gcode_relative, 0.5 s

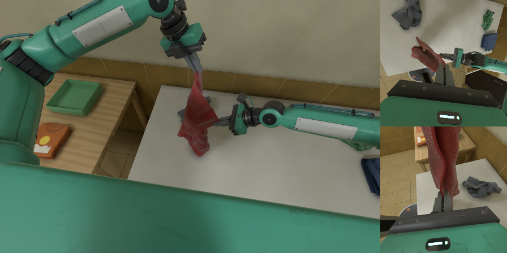R 514 -44 1128, 14 77 -62, 99 -13 6, 3. L 551 51 1354, 4 -44 -90, -23 -88 42, 3. Base. Head 9 57. Camera 126 10 1691, 53 8 -84, 15 -99 0

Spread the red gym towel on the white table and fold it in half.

T1 G91 G1 X-0.1 Y-27.7 Z20.3 A-7.9 B-2.4 C-0.8 S3.4
T2 G91 G1 X-3.6 Y10.2 Z-3.2 A-0.3 B1.3 C14.6 S3.7
